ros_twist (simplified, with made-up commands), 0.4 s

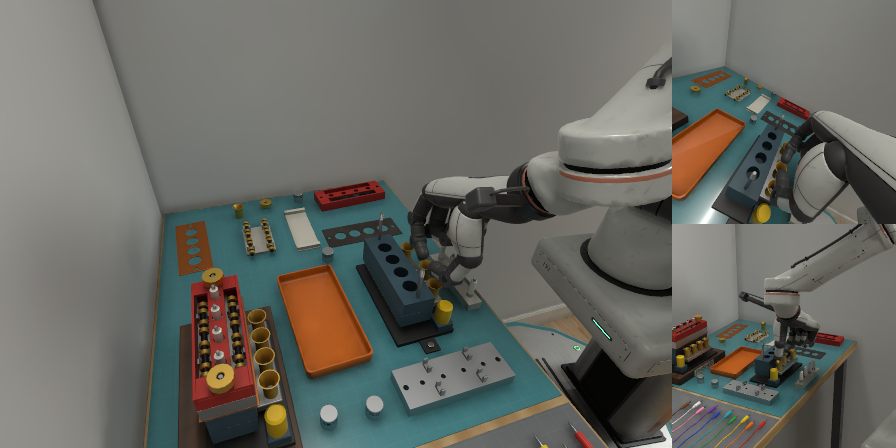R 504 50 70, 18 -3 -98, 15 -99 5, 5, tips 24 47 155, 26 82 157, 9 64 89, -14 61 79, -31 59 72. Base. Camera 713 451 462, -13 -80 -59, -99 15 1

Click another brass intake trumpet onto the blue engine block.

twist: {linear: {x: 0.000, y: 0.000, z: -0.018}, angular: {x: 0.00, y: 0.00, z: 0.00}}
gripper: {position: 0.000}
thumb: {thumb_x: 0.000, thumb_y: 0.000, thumb_z: 0.000}
index: {index_x: 0.000, index_y: 0.000, index_z: 0.000}
middle: {middle_x: 0.000, middle_y: 0.000, middle_z: 0.000}
ring: {ring_x: 0.000, ring_y: 0.000, ring_z: 0.000}
little: {little_x: 0.000, little_y: 0.000, little_z: 0.000}
cmd_vel: {linear: {x: 0.000, y: 0.000}, angular: {z: 0.000}}
